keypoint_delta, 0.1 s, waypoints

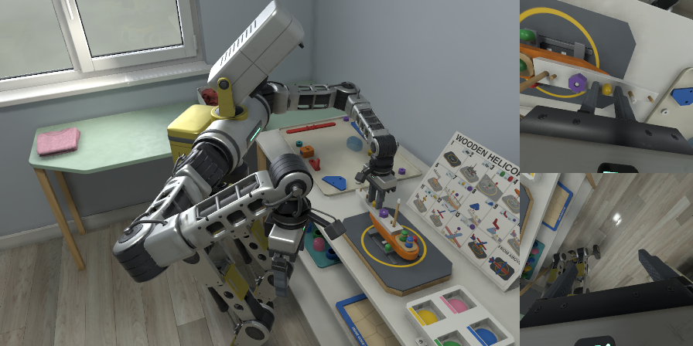R 34 578 524, 0 100 0, -34 0 -94, 110. L 335 808 992, 1 100 1, -35 -1 94, 28. Base. Camera 917, -2 57 82, 100 4 0

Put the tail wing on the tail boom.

R501500500 L498473508500500499500500499 B500500500
